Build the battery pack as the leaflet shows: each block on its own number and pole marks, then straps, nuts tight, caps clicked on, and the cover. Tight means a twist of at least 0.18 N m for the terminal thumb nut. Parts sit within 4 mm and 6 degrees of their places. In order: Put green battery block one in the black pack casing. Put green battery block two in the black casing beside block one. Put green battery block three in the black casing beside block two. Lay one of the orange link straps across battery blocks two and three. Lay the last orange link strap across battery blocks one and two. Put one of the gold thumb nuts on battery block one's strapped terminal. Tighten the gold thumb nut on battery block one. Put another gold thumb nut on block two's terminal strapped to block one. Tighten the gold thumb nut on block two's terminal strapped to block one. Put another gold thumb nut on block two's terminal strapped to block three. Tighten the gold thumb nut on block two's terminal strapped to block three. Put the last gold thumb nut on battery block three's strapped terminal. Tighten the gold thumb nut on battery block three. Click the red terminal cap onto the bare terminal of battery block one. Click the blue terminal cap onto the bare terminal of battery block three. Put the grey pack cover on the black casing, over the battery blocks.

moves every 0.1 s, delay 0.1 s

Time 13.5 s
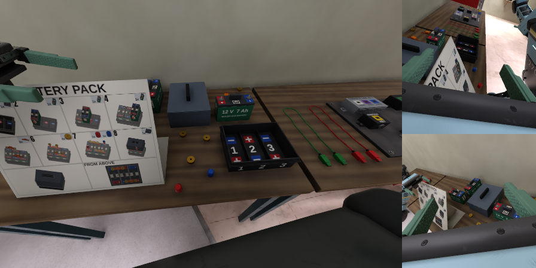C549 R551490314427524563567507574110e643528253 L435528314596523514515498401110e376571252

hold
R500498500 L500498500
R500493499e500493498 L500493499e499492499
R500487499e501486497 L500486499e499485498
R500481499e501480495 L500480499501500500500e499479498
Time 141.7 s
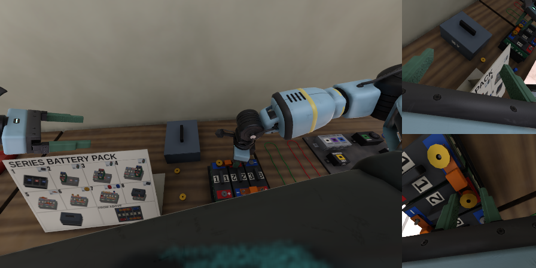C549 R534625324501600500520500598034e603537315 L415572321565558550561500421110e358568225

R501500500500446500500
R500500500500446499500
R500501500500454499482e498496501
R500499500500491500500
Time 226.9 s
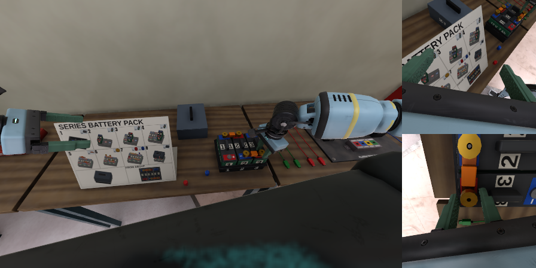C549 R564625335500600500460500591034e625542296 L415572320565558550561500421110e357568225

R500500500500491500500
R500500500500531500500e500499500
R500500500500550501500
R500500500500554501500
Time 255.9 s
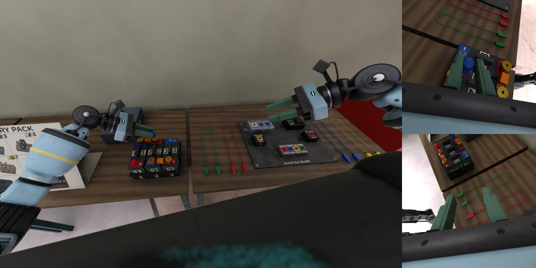C549 R552572338420557518523500597044e641544265 L447607349579557520524499403019e386589265

L534518513501510500500
L524516509500507500500
L512509505500504500500
hold
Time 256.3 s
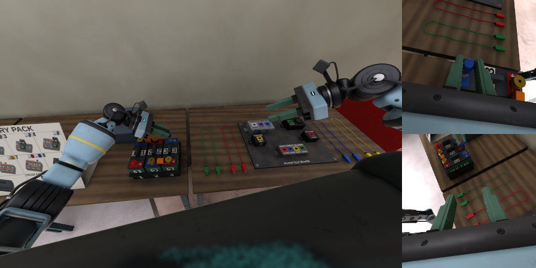C549 R552572338420557518523500597044e641544265 L462614355582557507509500400020e399589276

hold
hold
hold
hold
L500506500
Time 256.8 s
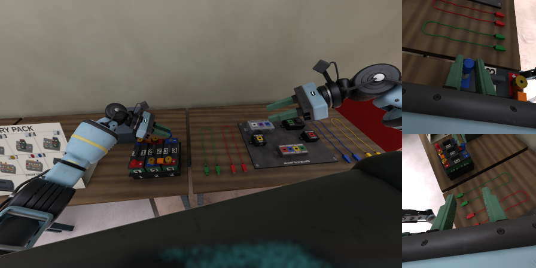C549 R552572338420557518523500597044e641544265 L463615356582557506508500400020e401588277

L501512500
L501512501
L500508501
L500507500
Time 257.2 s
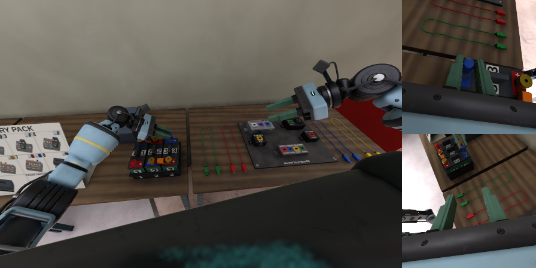C549 R552572338420557518523500597044e641544265 L463618356582557506507500400019e402590277

L500508500
L500512500
L501515500
L500517500
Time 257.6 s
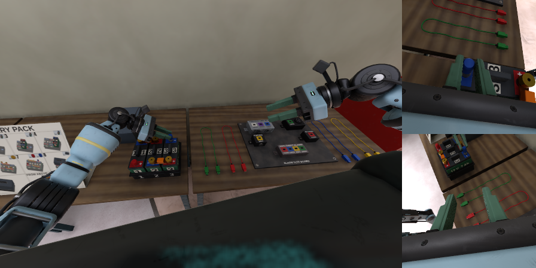C549 R552572338420557519523500597044e641544266 L463620356583556507507501400020e402590278

L501510501
L501511500
L501513500
L501515500
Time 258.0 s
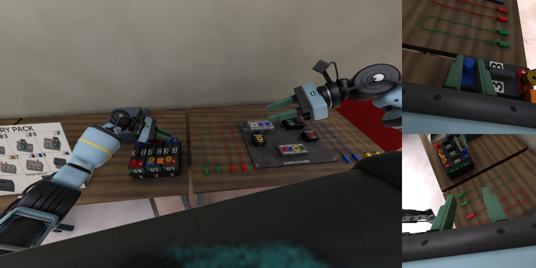C549 R552572338420557518523500597044e641544266 L463623356583556507507501400020e403591277

L501516500
hold
L501516500
hold
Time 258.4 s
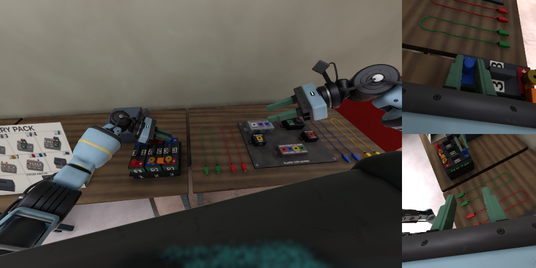C549 R552572338420557518523500597044e641544266 L463623357583555507507501400020e403591277

hold
L501506500
L501500500
L501499500
